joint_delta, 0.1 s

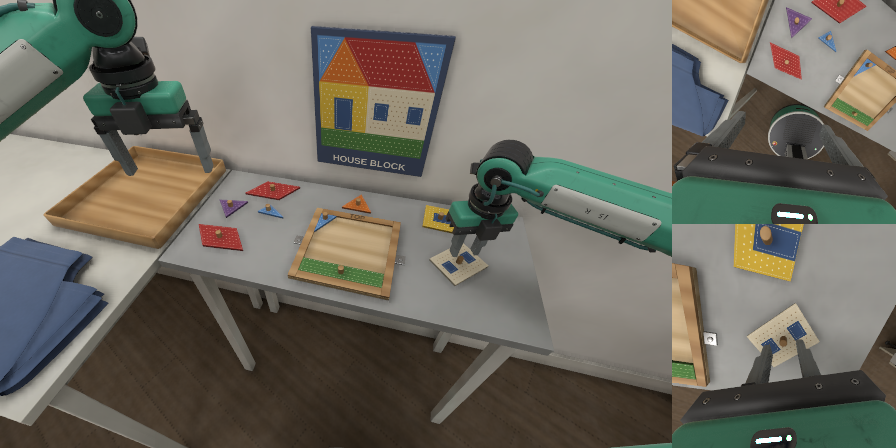R joints 72 59 -77 111 -99 91 -131, 534 -305 50, -1 1 -100, 4 -100 -1, 36. L joints 88 44 -63 103 95 -115 60, 560 234 270, 0 0 -100, 0 -100 0, 110. Torso joints 523. Base. Camera 136 -6 555, 70 -4 -72, -6 -100 0

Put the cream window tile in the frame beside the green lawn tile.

R482497492497482481501500 B500500500
